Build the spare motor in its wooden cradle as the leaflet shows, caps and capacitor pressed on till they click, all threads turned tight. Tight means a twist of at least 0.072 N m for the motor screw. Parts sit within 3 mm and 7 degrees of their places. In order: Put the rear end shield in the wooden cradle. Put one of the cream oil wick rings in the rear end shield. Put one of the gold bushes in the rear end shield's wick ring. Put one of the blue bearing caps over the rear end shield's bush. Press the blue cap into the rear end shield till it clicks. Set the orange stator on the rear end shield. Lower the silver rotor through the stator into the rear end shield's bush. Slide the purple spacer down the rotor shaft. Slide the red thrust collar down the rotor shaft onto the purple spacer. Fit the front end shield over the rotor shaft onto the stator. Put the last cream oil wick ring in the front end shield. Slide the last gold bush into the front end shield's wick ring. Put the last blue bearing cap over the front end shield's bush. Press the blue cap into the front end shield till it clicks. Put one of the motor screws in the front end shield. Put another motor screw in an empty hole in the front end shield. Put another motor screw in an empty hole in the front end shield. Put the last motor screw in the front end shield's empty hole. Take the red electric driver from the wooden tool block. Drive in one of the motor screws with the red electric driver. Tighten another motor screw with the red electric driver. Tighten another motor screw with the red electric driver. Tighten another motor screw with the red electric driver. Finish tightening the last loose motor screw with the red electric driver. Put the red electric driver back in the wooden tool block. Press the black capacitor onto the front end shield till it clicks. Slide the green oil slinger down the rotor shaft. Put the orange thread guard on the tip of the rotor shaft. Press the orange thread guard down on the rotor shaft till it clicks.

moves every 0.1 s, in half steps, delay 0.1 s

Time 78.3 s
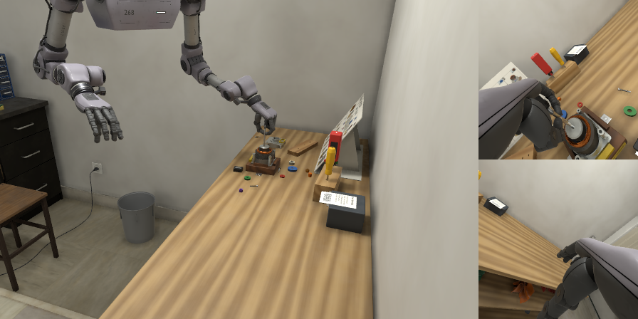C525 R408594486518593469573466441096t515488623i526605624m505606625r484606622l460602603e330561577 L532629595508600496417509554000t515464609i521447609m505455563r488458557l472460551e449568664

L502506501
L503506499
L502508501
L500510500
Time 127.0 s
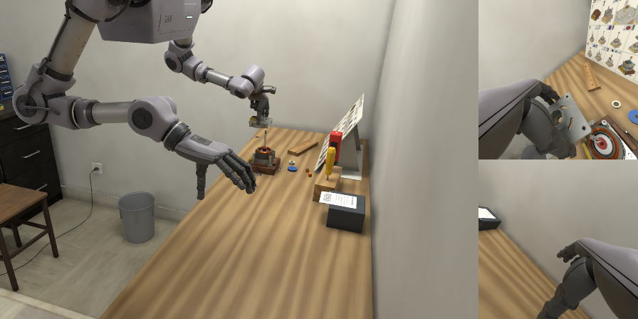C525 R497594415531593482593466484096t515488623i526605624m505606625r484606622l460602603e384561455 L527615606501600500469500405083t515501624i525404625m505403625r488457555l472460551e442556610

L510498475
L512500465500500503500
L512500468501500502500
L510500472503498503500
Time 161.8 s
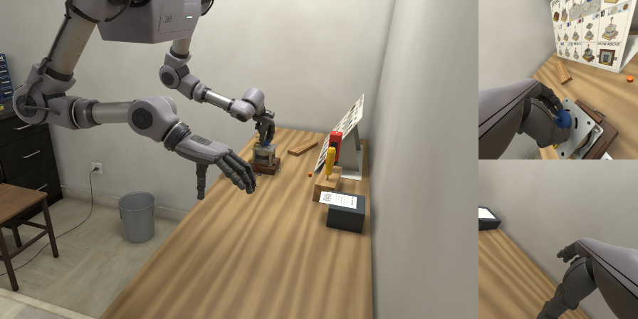C525 R497594415531593482593466484096t515488623i526605624m505606625r484606622l460602603e384561455 L532635594497600499446498416035t515478625i523428625m505428626r488459559l473461554e441567588

hold
hold
Lt501495499i500501500m500503499
L500500500500502500500t500498500m500501500
Lt500501500i500499500m500499500
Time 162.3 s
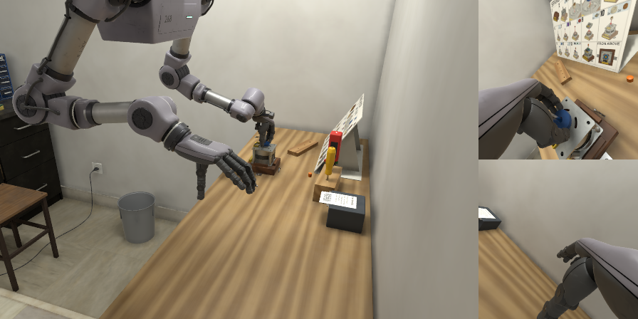C525 R497594415531593482593466484096t515488623i526605624m505606625r484606622l460602603e384561455 L532635594497600499446498416035t515478625i523428625m505427626r488459559l473461554e441567588

hold
Lt500501500i500499500m500499500
Lt500501500i500499500m500499500
L500496500t500503500i500497500m500497500
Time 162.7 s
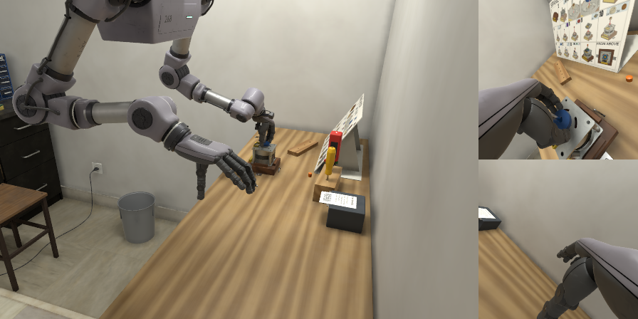C525 R497594415531593482593466484096t515488623i526605624m505606625r484606622l460602603e384561455 L532635594497600499445498416038t515479625i523427625m505426626r488459559l473461554e441567588

L500494500500498500500t500505500i500495500m500496500r500501502l500500502
L498488501i500497500m500497500r500501504l500501503
L498484501r500501505l500501504
Lt500500499r500500504l500501503
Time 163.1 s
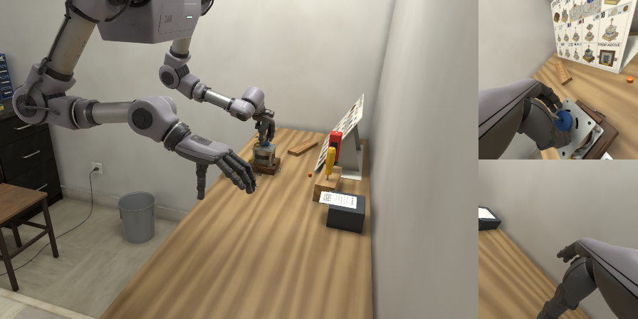C525 R497594415531593482593466484096t515488623i526605624m505606625r484606622l460602603e384561455 L532634594497600499446498416046t515484625i523423625m505422626r489460562l473462556e441567589

Ll500500502
hold
Lr500500501l500500501
Lt500499500i500501500m500503499
Lt500495500i500505500m500506499
Lt500492500i499508500m500509499
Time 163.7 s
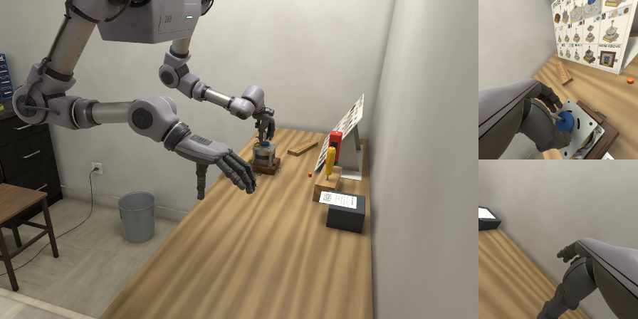C525 R497594415531593482593466484096t515488623i526605624m505606625r484606622l460602603e384561455 L532633594497600499446498416044t515483624i523424625m505424625r489460566l473462559e440567590

Lt500490500i499510500m500510500
Lt500499500i500501500m500500501
Lt502485497i499507498m500506498r500500499l500500499
Lt500501500i500501500m500501500r500501500l500500501
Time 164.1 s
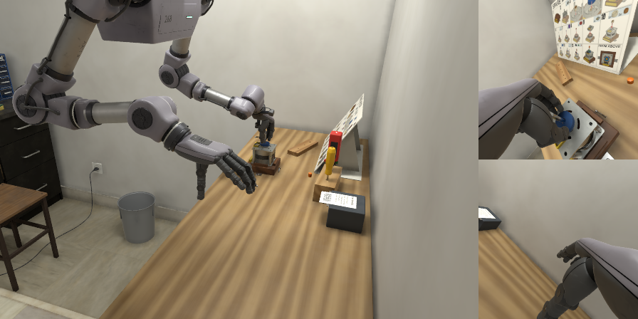C525 R497594415531593482593466484096t515488623i526605624m505606625r484606622l460602603e384561455 L532633594497600499446498416027t515474624i522432625m505432625r489460566l473462559e440567589

Lt500499501i500503501m500504501r500500501l500500501
Lt499501501i500501501m500502501r500500501
Lt502477493i499510497m500510496r500499498l500500498
Lt500500501i500501500m500501500r500500499l500500499
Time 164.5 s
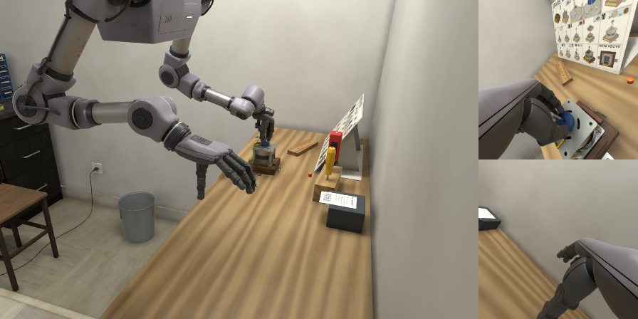C525 R497594415531593482593466484096t515488623i526605624m505606625r484606622l460602603e384561455 L532633594497600499446498416014t515466623i522437625m505438624r489460566l473462560e440567589

Lt500499500i500502500m500502500
Lt499511503i500496501m500496502r500500501l500500501
L500504500t500505501r500500501
L500508500t500503501
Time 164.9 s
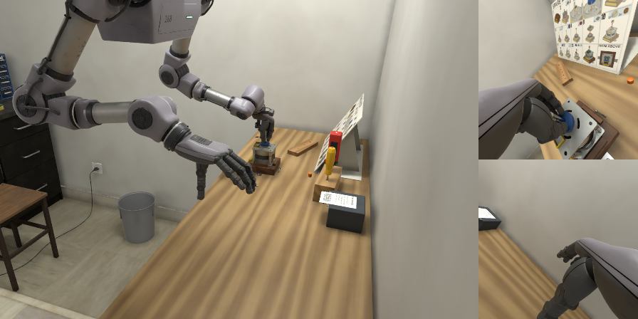C525 R497594415531593482593466484096t515488623i526605624m505606625r484606622l460602603e384561455 L532633594497600499446498416016t515468624i522437625m505438625r489460566l473462559e440567589

L500510500
L500512500
L499516498i500499501
L497520500m500498501
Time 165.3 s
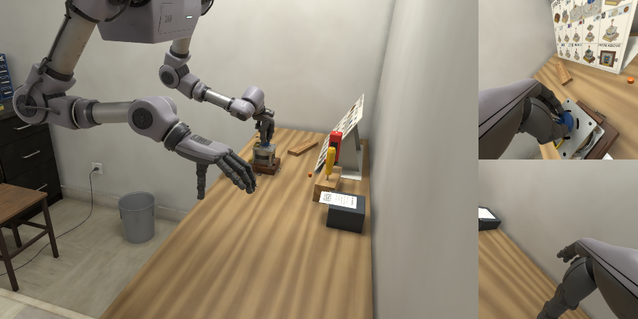C525 R497594415531593482593466484096t515488623i526605624m505606625r484606622l460602603e384561455 L532634594498600500446498416019t515471625i522437624m505437625r489460566l473462560e441567589

L496522498
L495528497t501497499i500496502
L495532497t501496499m500496502
L493536495t501495499i501494503
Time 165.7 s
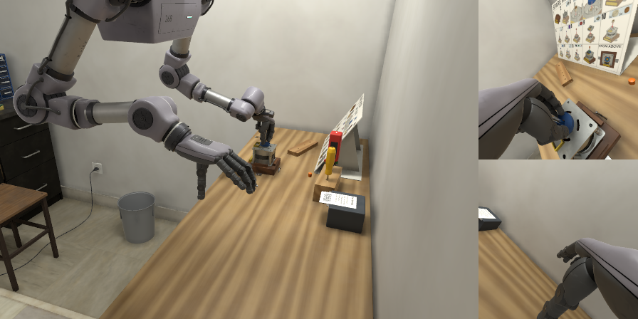C525 R497594415531593482593466484096t515488623i526605624m505606625r484606622l460602603e384561455 L533634595499600500446500416020t514474625i522441624m505439624r489460566l473462560e441567589

L496502495t502493499i501492503m500494502
Li501490504
hold
L499506498500500500500t500501500i500495501m500501500
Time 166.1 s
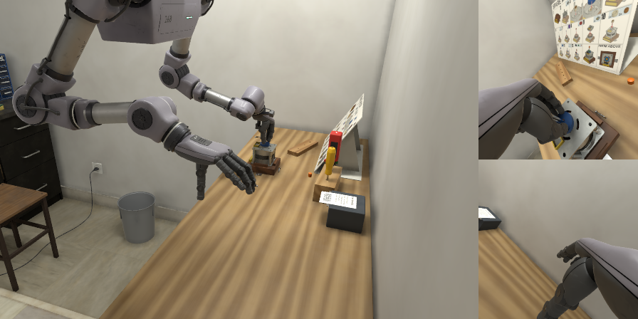C525 R497594415531593482593466484096t515488623i526605624m505606625r484606622l460602603e384561455 L532634594498600500446499416018t516468624i522437626m505434626r489460566l473462560e441567589

hold
Li501494500m500502499
L497500500497500503500
L497492500
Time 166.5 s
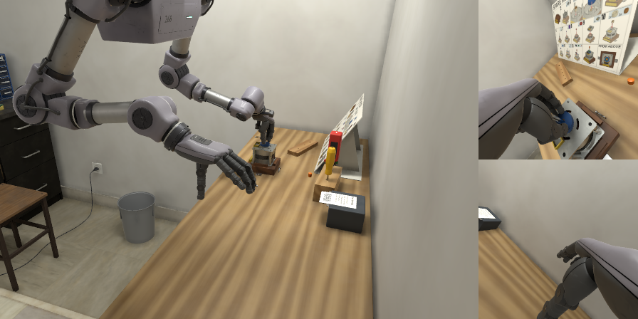C525 R497594415531593482593466484096t515488623i526605624m505606625r484606622l460602603e384561455 L532634594498600500446499416019t515470624i522436625m505435625r489460566l473462560e440567589

L498482501
L500476500i500503499
L500480500i500504499
L500490500
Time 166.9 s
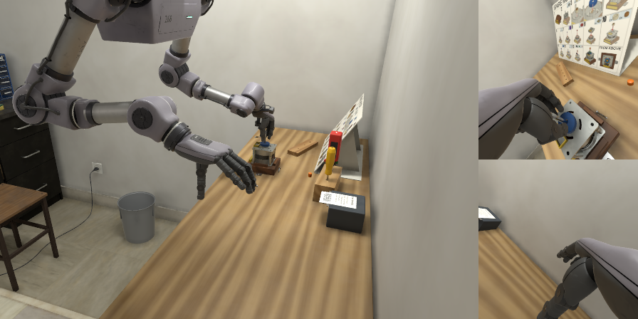C525 R497594415531593482593466484096t515488623i526605624m505606625r484606622l460602603e384561455 L532630594497600499446497416020t515470624i522434625m505436625r489460566l473462560e440566591

Li500502500
hold
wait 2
L500482500
L500464500
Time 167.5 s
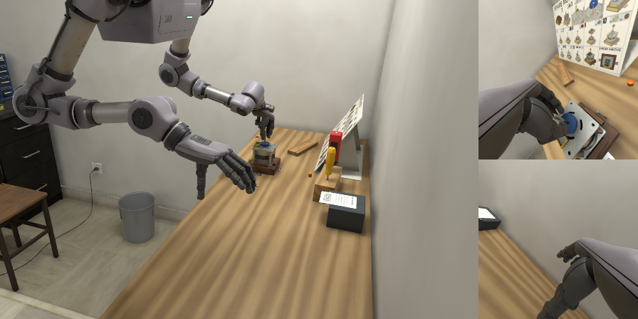C525 R497594415531593482593466484096t515488623i526605624m505606625r484606622l460602603e384561455 L532629594497600499446497416019t515470624i522436625m505436625r489460566l473462560e440566591

L501456502
L500462500
L500478500
L500492500
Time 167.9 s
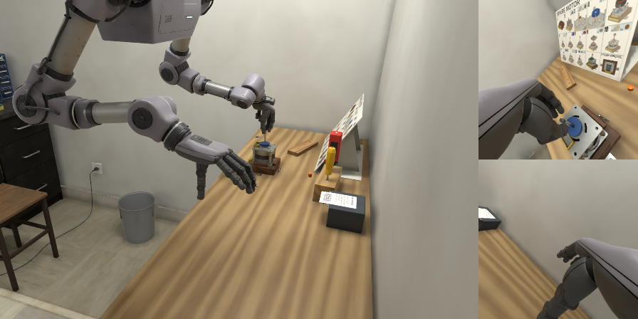C525 R497594415531593482593466484096t515488623i526605624m505606625r484606622l460602603e384561455 L532622594497600499446497416019t515470624i522436625m505436625r489460566l473462560e440564594

hold
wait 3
L500500497
hold
hold
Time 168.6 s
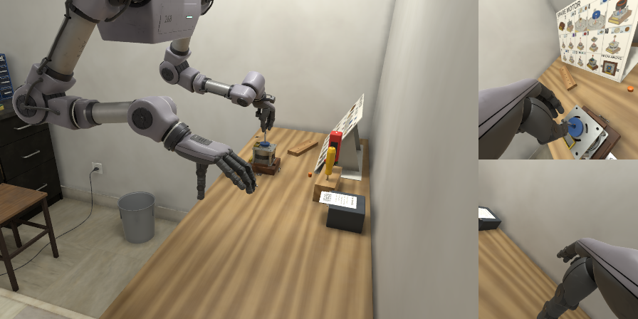C525 R497594415531593482593466484096t515488623i526605624m505606625r484606622l460602603e384561455 L532621594497600499446497416019t515470624i522436625m505436625r489460566l473462560e440564594

hold
hold
Lt499505501i500494502m500504498
Lt499517502i502481503m500515486
Lt500531501i503468501m500522467
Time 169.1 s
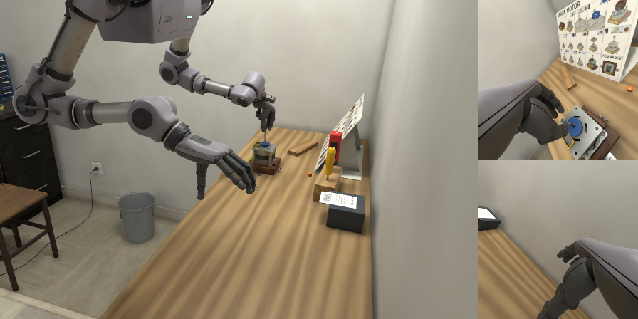C525 R497594415531593482593466484096t515488623i526605624m505606625r484606622l460602603e384561455 L532621594497600499446497416022t515472625i522432627m505438623r489460566l473462560e440564594

Lt500535498i503467497m500516460
Lt500526496m500503469
Lt500514497m500499483
Lm500500493
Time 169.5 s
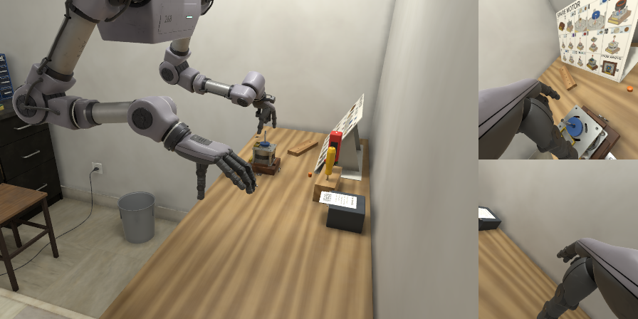C525 R497594415531593482593466484096t515488623i526605624m505606625r484606622l460602603e384561455 L532621594497600499446497416068t515509624i526397625m505456580r489460566l473462560e440564594

Lm500501496
Lm500500498
hold
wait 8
L494484502503494503500t500493501i499506501
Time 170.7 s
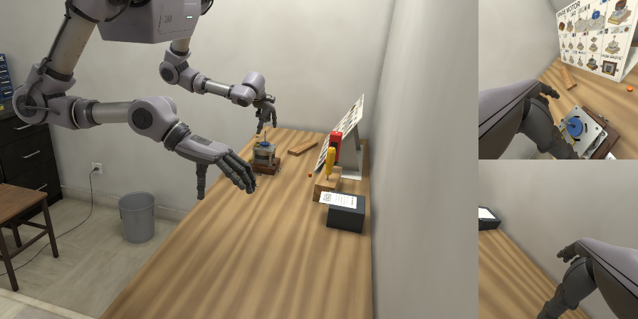C525 R497594415531593482593466484096t515488623i526605624m505606625r484606622l460602603e384561455 L532621594497600499446497416072t515512623i526395624m505457574r489460566l473462560e440564594

L482470507504486505500t500490501i499509501
L459484514505478506500t500488501i499511501
L435512522505474509500t500489499i499510499
L417532527506470510500t500489493i499510494
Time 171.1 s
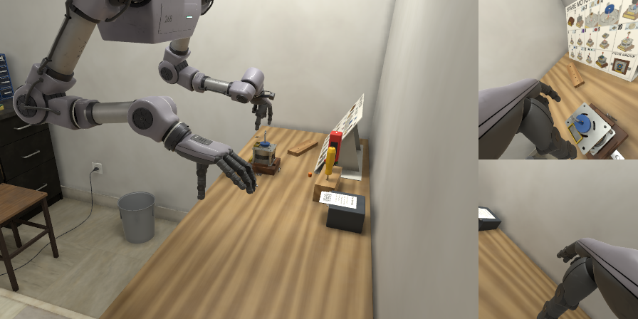C525 R497594415531593482593466484096t515488623i526605624m505606625r484606622l460602603e384561455 L526618596494600501456498410055t515501624i525406626m505457574r489460566l473462560e439564595

L410540530506466510500t500489489i499510490
L410542530506464510500t500490486i499510487
L410544530508464512500t500490491i499509490
L411542532508466512500t500490495i499509494
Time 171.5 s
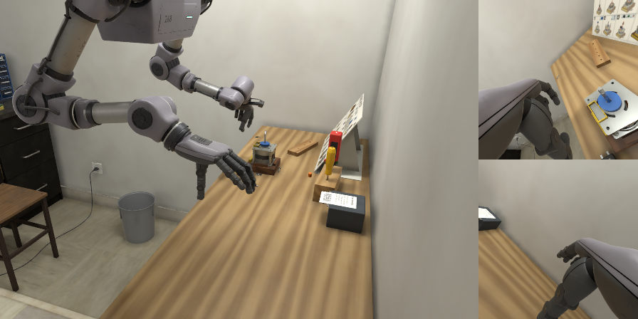C525 R497594415531593482593466484096t515488623i526605624m505606625r484606622l460602603e384561455 L508625602487599503478500402032t515486611i524421613m505457574r489460566l473462560e431560594

L408544532508466512500t500489498i499510498
L408542532506466510500t500490499i499510499
L410542530506466510500t500490500i499507500
L410542533508464512500i499505500
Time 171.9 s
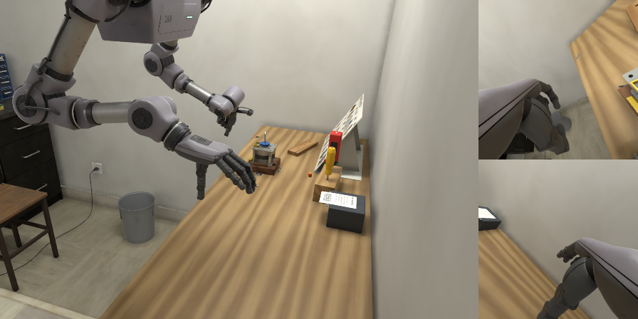C525 R497594415531593482593466484096t515488623i526605624m505606625r484606622l460602603e384561455 L489634609478598503502504400014t515474608i523433609m505457574r489460566l473462560e426557595

L413542531508466512500t500501500i500501500
L421538528506468510500t501499497i499509496m500500498r500500499l500500499
L429536525505472509500t500505500i500501500m500499500r500501500l500500499
L443536520504476507500t500501501i500501501m500500501r500501500l500500501
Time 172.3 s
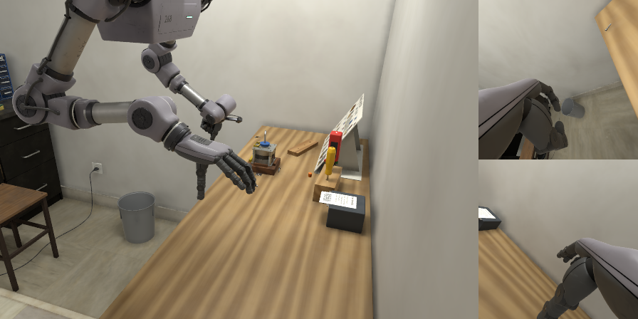C525 R497594415531593482593466484096t515488623i526605624m505606625r484606622l460602603e384561455 L469644615470595502528510404007t516470607i522441608m505456573r489460566l473462559e423554597

L459536514504480507500t500499501i500500501m500500501r500500501l500500501
L478534508502486506500t502484494i499514493m500500498r500499498l500500499
L493528504501490504500t500498500i500499500m500500499r500499500l500500499
L498516501t500501501m500500501
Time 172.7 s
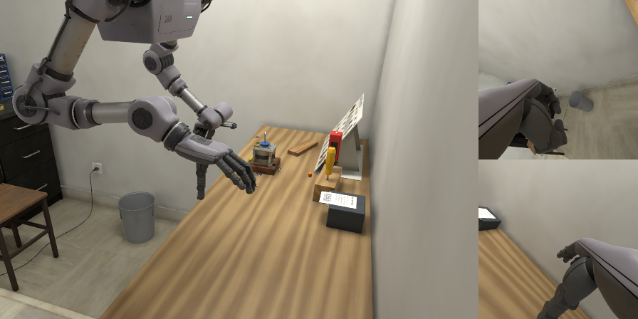C525 R497594415531593482593466484096t515488623i526605624m505606625r484606622l460602603e384561455 L463650617466594500538513408000t516463606i522447606m505456573r489460565l473462559e426556596

Lt499506503i501492504m500500501l500500501
hold
hold
hold
B505496496
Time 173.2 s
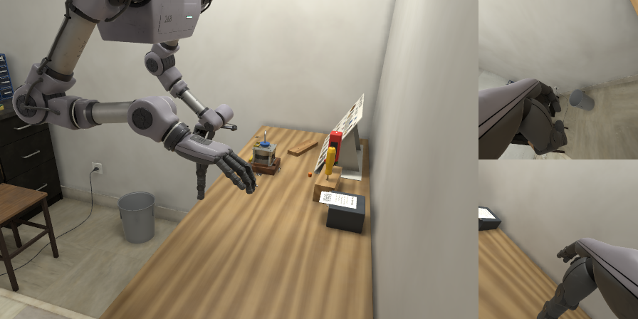C525 R497594415531593482593466484096t515488623i526605624m505606625r484606622l460602603e384561455 L463651617466594499538513409007t515469609i522439610m505456574r489460566l473462560e426557595

B514489490
B525480482
B534472476
B541466471
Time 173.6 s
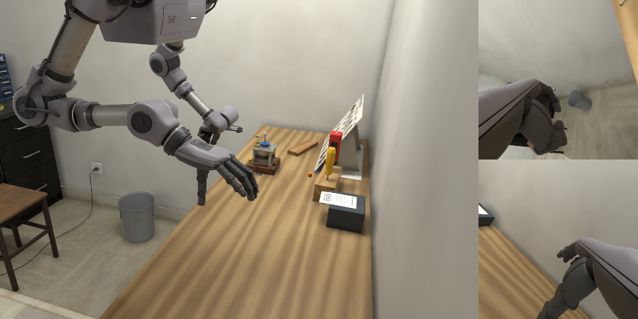C525 R498594406530593481592466481096t515488623i526605624m505606625r484606622l460602603e386561452 L472651610466594500535513407007t515469609i522439610m505456574r489460566l473462560e432557591

B547461466
B552458462
B553457462
B551458463
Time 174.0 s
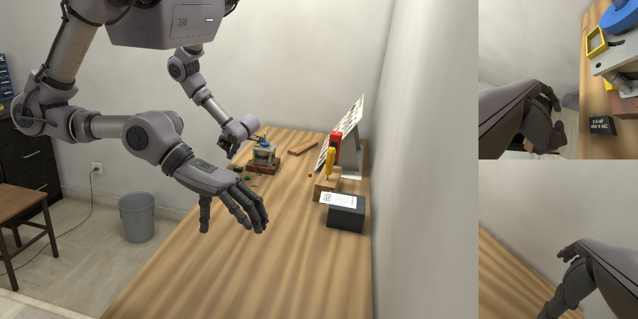C525 R501594379528593478590466472096t515488623i526605624m505606625r484606622l460602603e394561437 L495651584466594504526513404007t515469609i522439610m505456574r489460566l473462560e452557571

B548460465
B543464468
B536470473
B528477479
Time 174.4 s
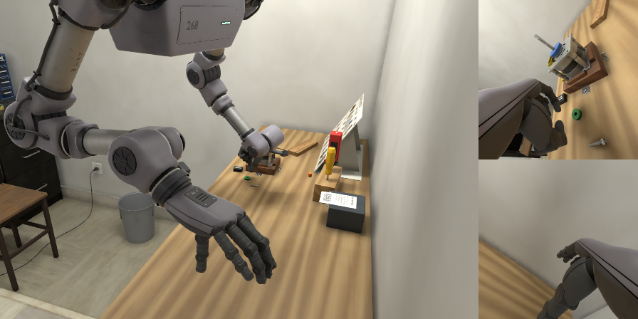C525 R502594350526593475586466463096t515488623i526605624m505606625r484606622l460602603e401561417 L517651555466594507515513402007t515469609i522439610m505456574r489460566l473462560e476557543

B519485486
B509493494
hold
hold
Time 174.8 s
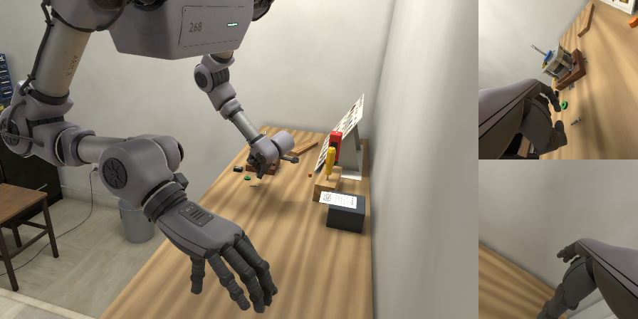C525 R501594344525593475586466461096t515488623i526605624m505606625r484606622l460602603e403561412 L522651548467594508513513402007t515469609i522439610m505456574r489460566l473462560e480557536

hold
hold
hold
L501512498
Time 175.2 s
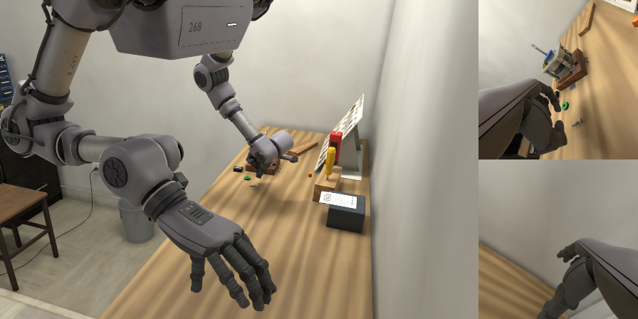C525 R501594344525593475586466461096t515488623i526605624m505606625r484606622l460602603e403561413 L521651549467594508513513402007t515469609i522439610m505456574r489460566l473462560e480557537

L502524497
L503526495
L502520497
L501510498
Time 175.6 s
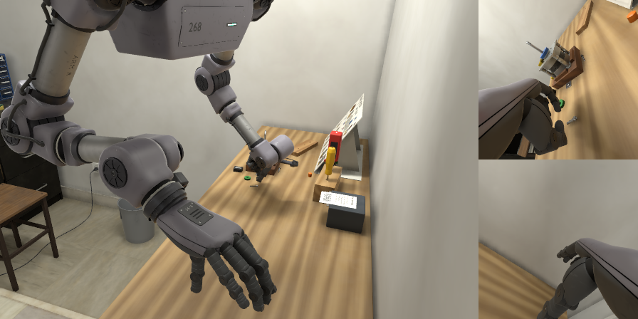C525 R501594344525593475586466461096t515488623i526605624m505606625r484606622l460602603e403561413 L522655548466594508513513402007t515469609i522439610m505456574r489460566l473462560e481559534

hold
L502500501
hold
hold
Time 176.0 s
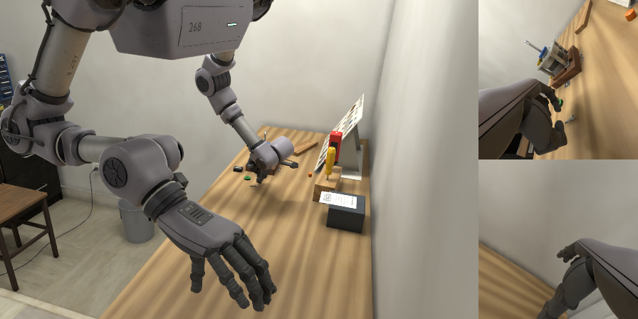C525 R501594344525593475586466461096t515488623i526605624m505606625r484606622l460602603e403561412 L522656548467594508513513402007t515469609i522439610m505456574r489460566l473462560e482560534

hold
L501512506500496500500
L500524510500494500500
L499530512500494500500
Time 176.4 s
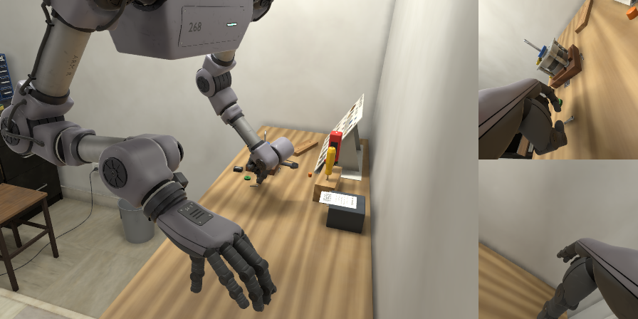C525 R501594344525593475586466461096t515488623i526605624m505606625r484606622l460602603e403561412 L522658549467594508515513402007t515469609i522439610m505456574r489460566l473462560e482560533

L494532508500494500500
L494528506
L493522503
L494516501
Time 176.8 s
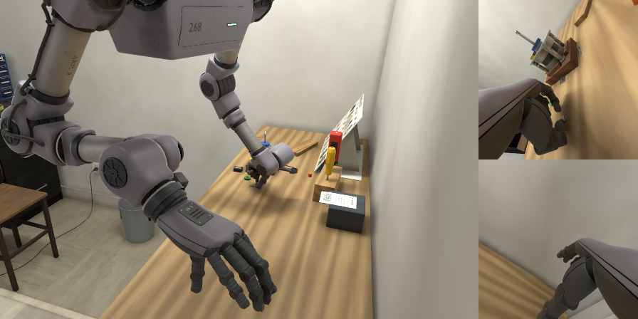C525 R501594344525593475586466461096t515488623i526605624m505606625r484606622l460602603e403561412 L521664550466594507518513403007t515469609i522439610m505456574r489460566l473462560e485563531

L496512499
L497506501
hold
L497502501
hold
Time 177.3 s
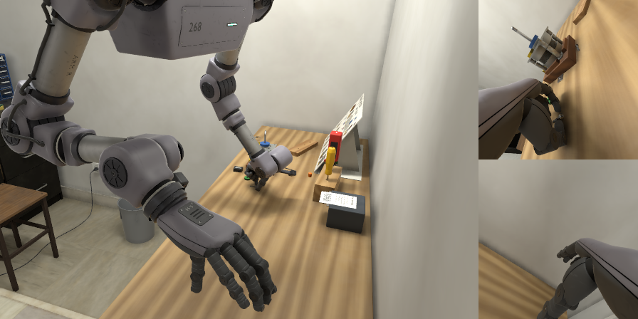C525 R501594344525593475586466461096t515488623i526605624m505606625r484606622l460602603e403561412 L520666550466594507518513402007t515469608i522439610m505456574r489460566l473462560e486564530

Lt500497500i500502500
Lt500494500i499505500
hold
Li499505500
Li499505500
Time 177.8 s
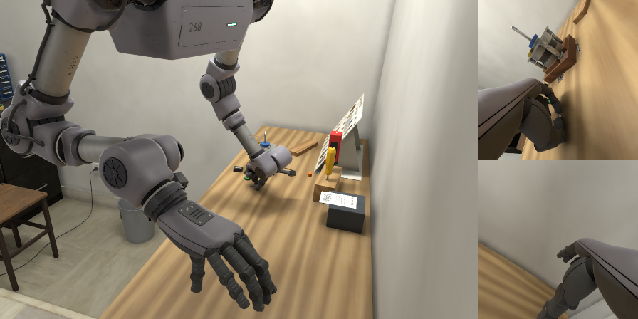C525 R501594344525593475586466461096t515488623i526605624m505606625r484606622l460602603e403561412 L520666550466594507518513403000t515463608i522443610m505456574r489460566l473462560e486564530

Lt500498500i499505500
Lt500497500i499505500
Lt500496500
L500502500t501500500i500501500
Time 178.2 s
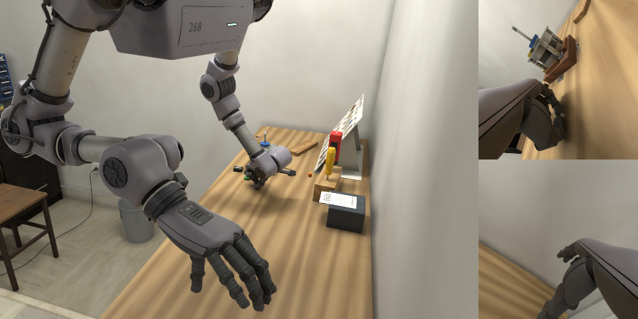C525 R501594344525593475586466461096t515488623i526605624m505606625r484606622l460602603e403561412 L520666550466594507518513403000t515461608i521448610m505456574r489460566l473462560e486564530

Lt501498498i500503497m500500499r500500498l500500499
Lt501497498i500504497m500500497r500500497l500500497
Lt501496498
Lm500500497r500500497l500500497
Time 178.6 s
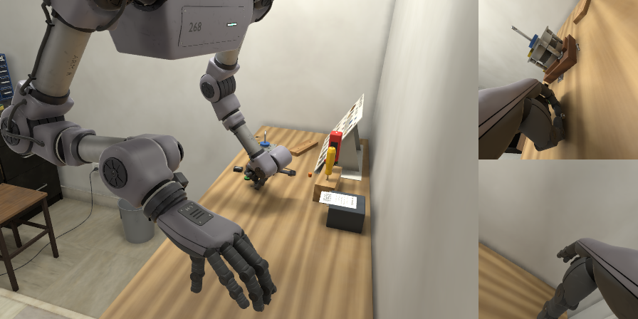C525 R501594344525593475586466461096t515488623i526605624m505606625r484606622l460602603e403561412 L520666550466594507518513403000t515462608i521448609m505456573r489460564l473462559e486564530

Lm500500497r500500497l500500498
Lm500500497l500500498
Lt501495498i499505497m500500497r500500497l500500498
L501498498t501491496i499509495m500500497r500499498l500499498
L501494498t502488494i499512493m500500497r500499498l500499498
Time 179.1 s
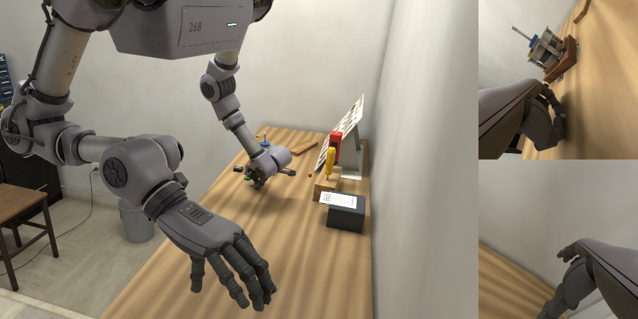C525 R501594344525593475586466461096t515488623i526605624m505606625r484606622l460602603e403561412 L520666550466594507518513403000t515462608i521448609m505456568r489460560l473462555e486564530

L500490500t502490495i499510494m500500497r500499498l500499498
L499486502t503495498i500506496m500500497r500499498l500499498
L499482502t503498499i500503498m500499498
L500474500m500500501l500499500
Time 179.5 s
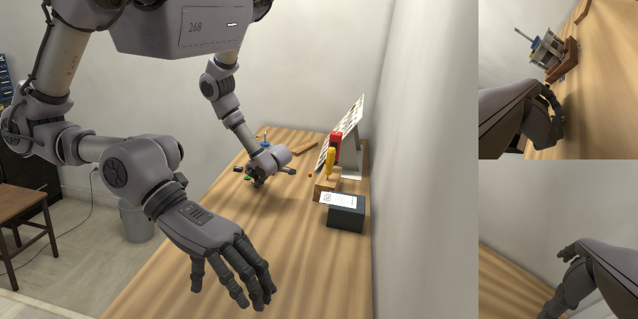C525 R501594344525593475586466461096t515488623i526605624m505606625r484606622l460602603e403561412 L520664550466594507518513403000t513460607i521450609m505456564r488458557l473461552e485563531

L500460500r500500501l500500501
L499452502499504504500m500500502
L493466507494518515500
L488488511490530529500m500500501r500500501l500500501
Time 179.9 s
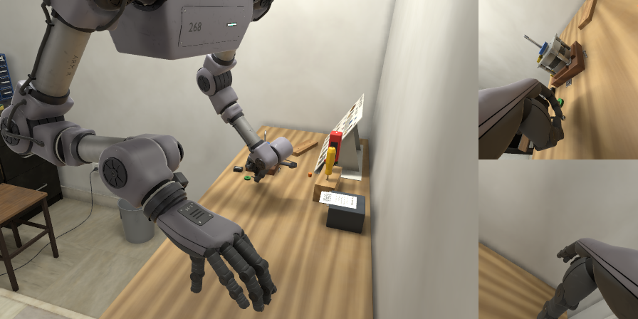C525 R501594344525593475586466461096t515488623i526605624m505606625r484606622l460602603e403561412 L520655550465593507515513402000t514461608i521450609m505456565r488458558l472461552e482558536

L484498513488538540500
L485498514487540544500
L484496516486542546500
L483496518486542546500m500500501r500501501
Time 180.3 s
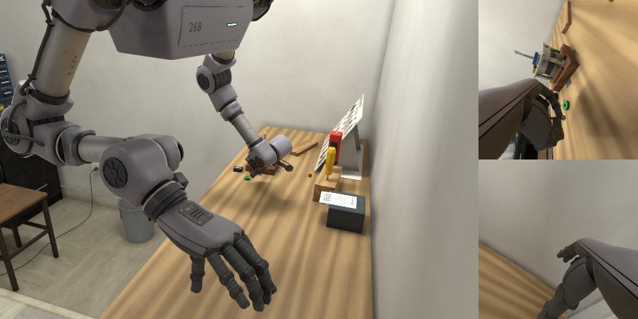C525 R501594344525593475586466461096t515488623i526605624m505606625r484606622l460602603e403561412 L516654553445583511490506401000t514461608i521450609m505456566r488458558l472461553e482558536

L482494519486540546500l500501501
L482492519486540546500m500500502r500501501
L484490520486540549500t503497499r500500501
L484488520486538549500r500500501l500500501
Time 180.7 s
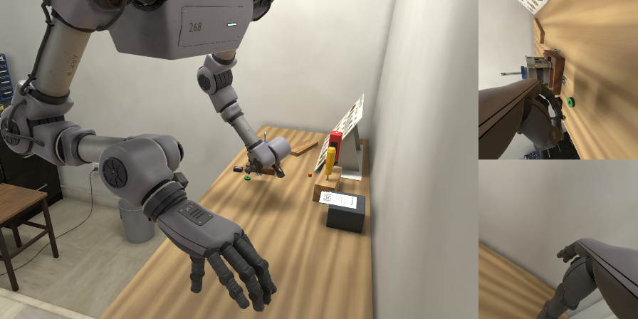C525 R501594344525593475586466461096t515488623i526605624m505606625r484606622l460602603e403561412 L512652557426563522463488408000t514461608i521450609m505456567r488459559l473461554e483559536

L485488522486536549500r500500501
L487486523486536549500m500500501r500500501
L490486522485536550500
L490484522487534552500
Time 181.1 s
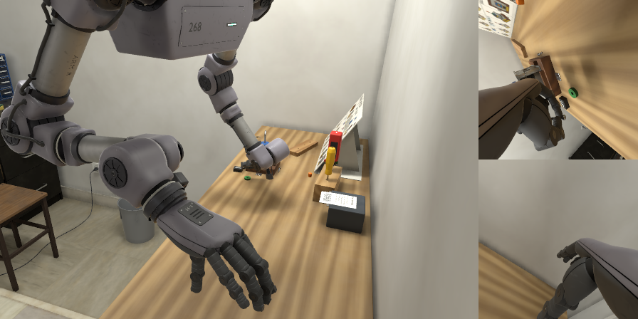C525 R501594344525593475586466461096t515488623i526605624m505606625r484606622l460602603e403561412 L509649562416538538448464422000t515461608i521450610m505456568r488459561l473461555e483559536

L492482523487534552500
L492482523487532552500l500500501
L493482524486532553500
L496482524487532554500m500500499r500500499l500500499
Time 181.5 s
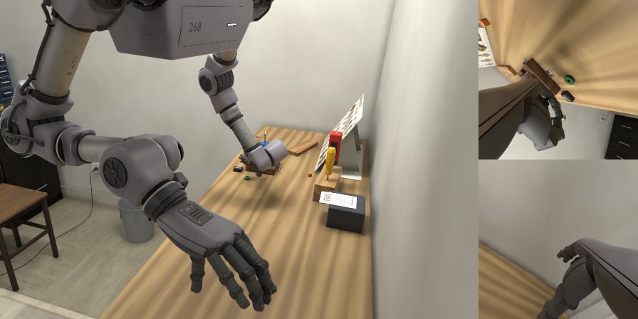C525 R501594344525593475586466461096t515488623i526605624m505606625r484606622l460602603e403561412 L507644568419509558451435442000t515461608i521450610m505456569r488459561l473461555e484560535

L499482523487530554500m500500498
L499482523487528554500
L502482526487528554500r500500499
L503480524486528556500
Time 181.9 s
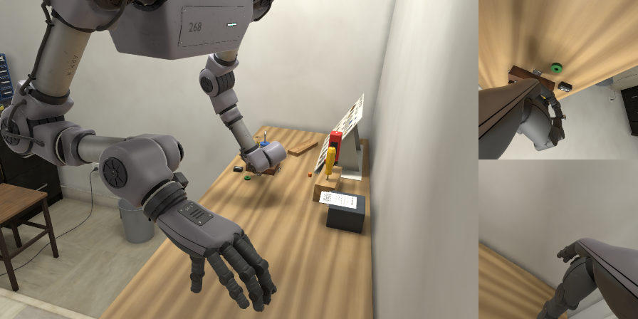C525 R501594344525593475586466461096t515488623i526605624m505606625r484606622l460602603e403561412 L507640573432488572467417456000t515461608i521450610m505456567r488459560l473461554e485560535

L505482521487526554500
L507482522488526557500
L510484521488524557500
L510486521488524557500
